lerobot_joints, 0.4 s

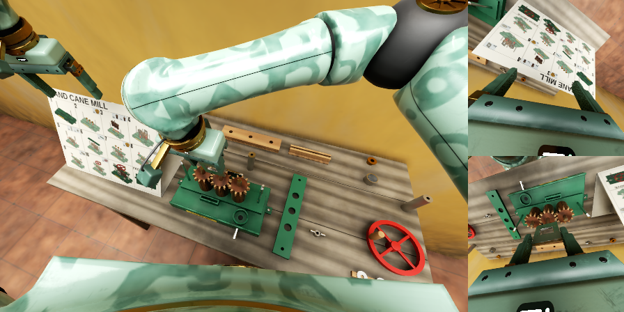R joints 105 -6 -96 102 127 -111 159, 336 78 278, 16 -13 -98, 28 96 -7, 55. L joints 122 69 -112 96 128 -103 58, 483 426 340, 15 1 -99, -1 100 1, 110. Torso joints 376. Base. Camera 124 5 622, 57 3 -82, 6 -100 0
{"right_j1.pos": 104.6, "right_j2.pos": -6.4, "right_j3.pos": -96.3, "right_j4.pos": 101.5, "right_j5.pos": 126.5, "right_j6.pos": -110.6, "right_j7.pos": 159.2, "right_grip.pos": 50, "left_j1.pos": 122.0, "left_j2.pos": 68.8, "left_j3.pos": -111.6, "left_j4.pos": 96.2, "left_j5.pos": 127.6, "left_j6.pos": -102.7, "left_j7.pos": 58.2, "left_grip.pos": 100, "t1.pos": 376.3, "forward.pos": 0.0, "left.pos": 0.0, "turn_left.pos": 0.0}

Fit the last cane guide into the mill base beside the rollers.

{"right_j1.pos": 93.3, "right_j2.pos": -14.4, "right_j3.pos": -103.6, "right_j4.pos": 95.2, "right_j5.pos": 113.4, "right_j6.pos": -106.2, "right_j7.pos": 160.4, "right_grip.pos": 41, "left_j1.pos": 121.9, "left_j2.pos": 68.8, "left_j3.pos": -111.6, "left_j4.pos": 96.2, "left_j5.pos": 127.5, "left_j6.pos": -102.5, "left_j7.pos": 58.1, "left_grip.pos": 100, "t1.pos": 376.8, "forward.pos": 0.0, "left.pos": 0.0, "turn_left.pos": 0.0}
